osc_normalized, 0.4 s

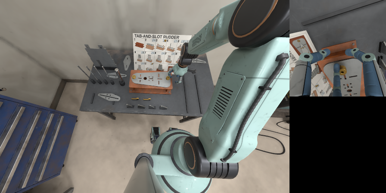R 436 6 880, 0 1 -100, -71 70 1, 46, tips 0 -31 147, 27 15 146, -28 12 146. Base. Camera 29 212 1501, 37 2 -93, 5 -100 0

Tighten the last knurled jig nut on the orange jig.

[-0.124, 0.122, -0.002, 0.006, -0.003, -0.003, 0.38, 0.000, 0.000, 0.000, 0.000, 0.000, 0.000, 0.002, 0.016, 0.000, 0.000, 0.000, 0.000]
